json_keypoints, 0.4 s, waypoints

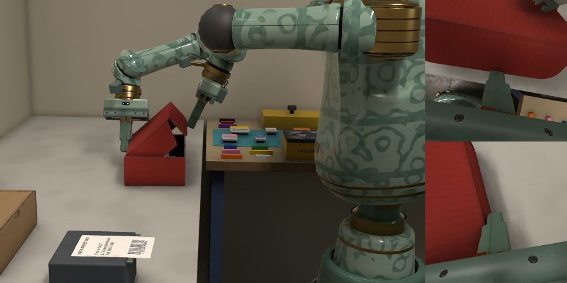R 616 -116 858, -2 42 -91, 100 5 0, 0. L 449 -122 925, 41 1 -91, 4 -100 0, 0. Base. Camera 335 1368 1260, 4 -97 -25, -100 -5 2
{"right": {"points": [617.7, -165.8, 966.9, 605.9, -116.4, 857.7, 625.9, -115.4, 857.8]}, "left": {"points": [399.5, -123.9, 1034.4, 449.1, -132.4, 925.1, 448.4, -112.4, 925.0]}, "base": [0.0, 0.0, 0.000]}

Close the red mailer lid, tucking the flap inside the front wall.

{"right": {"points": [615.5, -164.0, 950.1, 603.3, -114.4, 841.0, 623.3, -113.5, 841.0]}, "left": {"points": [423.7, -122.6, 1021.7, 468.4, -131.4, 910.3, 467.7, -111.3, 910.2]}, "base": [-0.1, 0.0, 0.000]}
